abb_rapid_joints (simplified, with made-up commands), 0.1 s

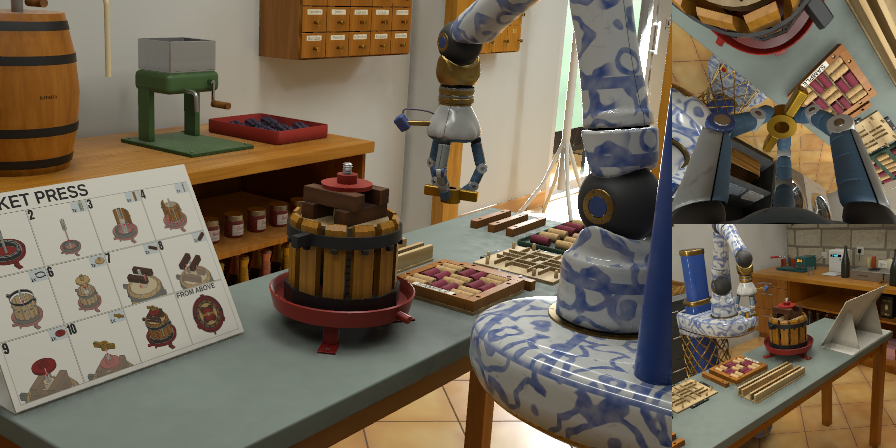R joints 13 9 -12 113 2 58 55, 411 -155 234, 0 0 -100, 16 -99 0, 25, tips 0 -21 146, 15 10 145, -20 11 145. Torso joints 520. Base. Camera -353 1210 572, 57 -78 -25, -80 -60 4
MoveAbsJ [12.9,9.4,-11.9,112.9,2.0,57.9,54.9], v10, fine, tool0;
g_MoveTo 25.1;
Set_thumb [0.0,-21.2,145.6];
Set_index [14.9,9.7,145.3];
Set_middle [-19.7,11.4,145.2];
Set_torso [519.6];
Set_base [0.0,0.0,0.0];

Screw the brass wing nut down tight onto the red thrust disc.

MoveAbsJ [11.5,7.9,-9.2,107.6,1.2,64.5,45.3], v300, fine, tool0;
g_MoveTo 10.6;
Set_thumb [0.0,10.4,125.9];
Set_index [-18.6,-11.2,116.5];
Set_middle [14.4,-12.5,117.1];
Set_base [-0.1,0.2,0.0];
